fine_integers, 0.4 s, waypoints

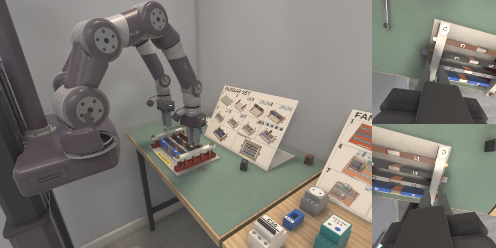R 441 -100 977, 0 1 -100, 38 -92 -1, 21. L 444 148 976, 0 0 -100, 3 -100 0, 21. Base. Camera 33 -725 1361, 48 79 -38, 84 -53 -6
44089,-9959,97714,-30737,-6112,19,2084,44415,14836,97559,31396,479,51,2091,0,0,0

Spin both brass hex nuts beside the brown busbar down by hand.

46489,-9970,97558,-25307,-18503,-122,2084,46810,14927,97467,28105,14042,0,2091,17,12,1
